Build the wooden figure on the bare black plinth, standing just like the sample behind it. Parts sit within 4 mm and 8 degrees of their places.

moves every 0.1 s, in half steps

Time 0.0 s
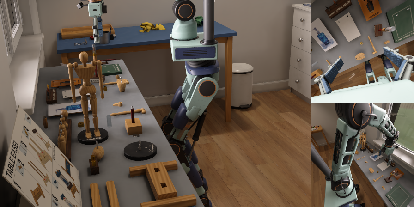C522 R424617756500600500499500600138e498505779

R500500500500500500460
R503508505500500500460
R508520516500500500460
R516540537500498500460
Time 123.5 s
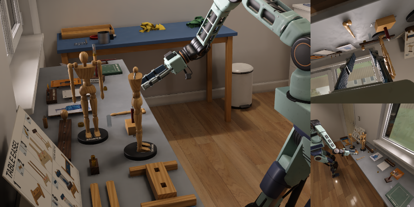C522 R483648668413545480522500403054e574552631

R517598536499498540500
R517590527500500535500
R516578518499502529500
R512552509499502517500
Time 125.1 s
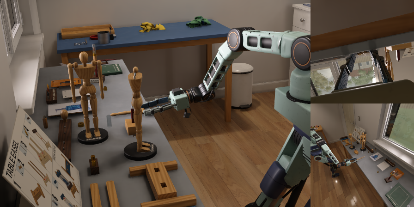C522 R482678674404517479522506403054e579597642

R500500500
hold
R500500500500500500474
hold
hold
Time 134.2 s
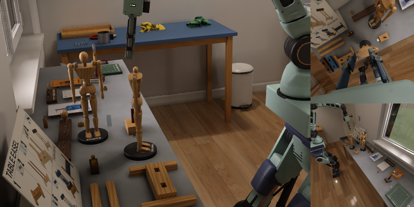C522 R475587581486599499500501600047e572509573

B514468500
B515466500
B516464500
B516464500
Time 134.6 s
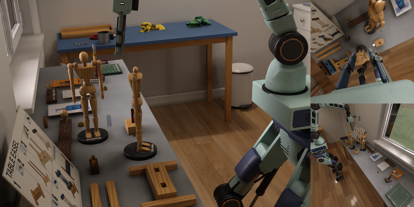C522 R465587594486599499500501600047e562509586

B516463500
B515464500
B515466500
B514469500
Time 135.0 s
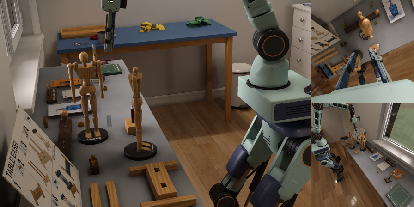C522 R455587609486599499500501600047e552509600

B512471500
B511474500
B510478500
B508482500
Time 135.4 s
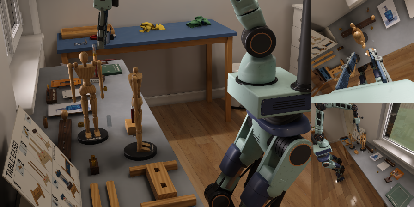C522 R447587619486599499500501600047e544509611

B505487500
B503492500
hold
hold
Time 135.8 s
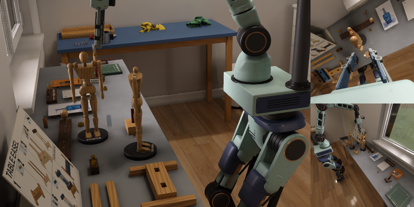C522 R445587622486599499500501600047e542509614

hold
hold
hold
R501500513500498500500
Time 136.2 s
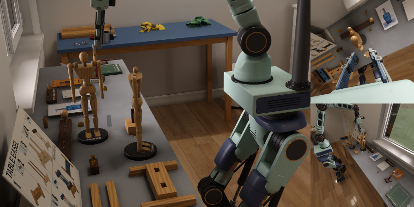C522 R445587622486599499500501600047e542509614

R501500532499496503500
R497504560499490505500
R492510580495486508500
R479526585495482510500
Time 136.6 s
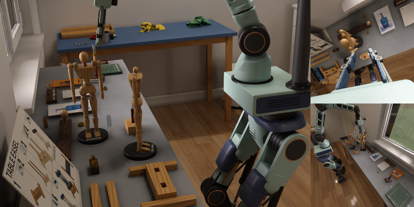C522 R444589636482598495492503600047e542509618

R464540580496476512500
R449556563497474514500
R437570547498476515500
R430582528498478515500
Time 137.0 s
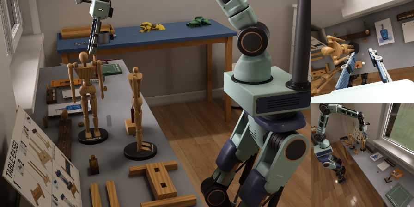C522 R432602649474596488472504596047e533515628

R427590514499482514500
R426596505498484513500
R427600500498486513500
R432602499500488512500
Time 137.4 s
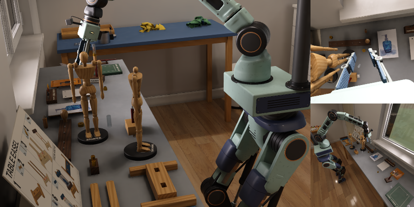C522 R417623651467593483461503592047e520528636

R435604497501490509500
R439606500500492507500
R446604500500494507500
R454594502501496506500
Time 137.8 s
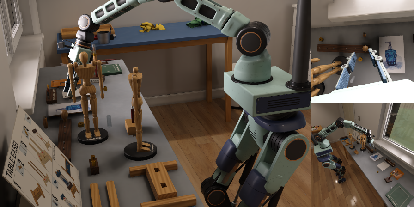C522 R404646651465592481455501589047e508547641

R464578503500496504500
R476556503
R486536504
R493514500
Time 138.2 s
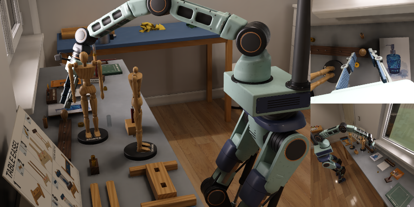C522 R400657652464591480453501588047e503559643

hold
hold
hold
hold
hold
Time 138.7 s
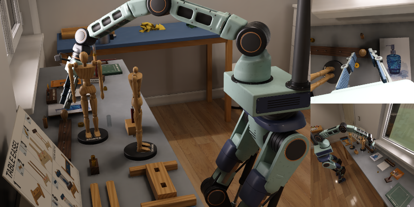C522 R399657652463591480454500589047e503559643

R494534494
R489564493
R490556495
R493524497
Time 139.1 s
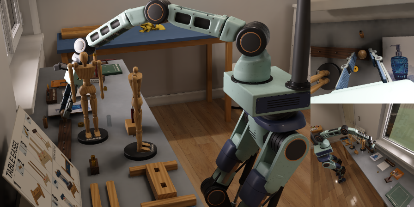C522 R398667651464591480453500589047e501567642

R499508498501500502500
R499506498
hold
hold
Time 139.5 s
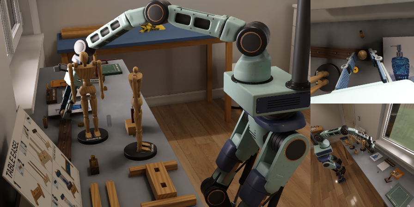C522 R397668651463591481453500588047e500568642

R501500502500500500476
hold
hold
hold
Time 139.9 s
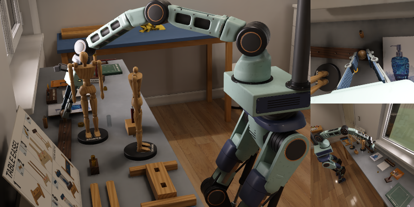C522 R398668651463591481453500588030e500568642

hold
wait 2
R500500500500500500490
hold
hold
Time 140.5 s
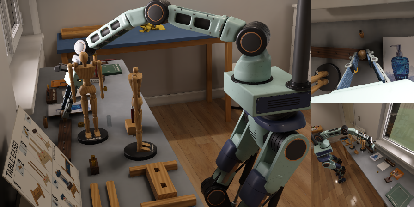C522 R398668651463591481453500588029e500568642

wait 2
R500490500
R499476498
R499454498
R502436499500498500500
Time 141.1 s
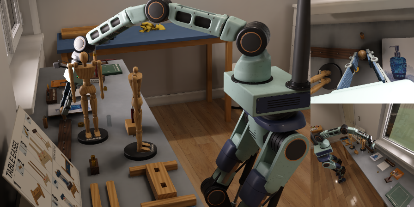C522 R397662651463591481454500589029e501564642

R504416500502494499500
R511398498503488498500
R520386495504480495500
R532382490506474494500
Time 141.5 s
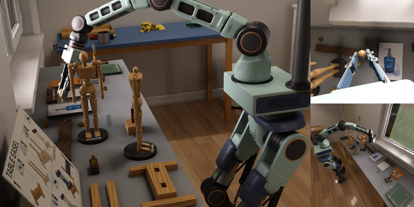C522 R399644650465592480448498585029e505553641

R541384487506472494500
R551384483508468493500
R559390478508464493500
R564396475506462494500
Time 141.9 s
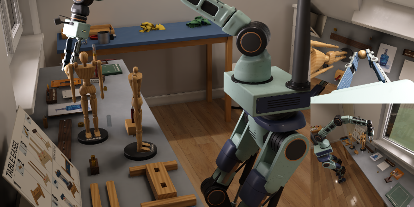C522 R410616647474594478428496569029e512539639

R568402470506460494500
R574408467505456492500
R579414461502452492500
R582422458502450492500
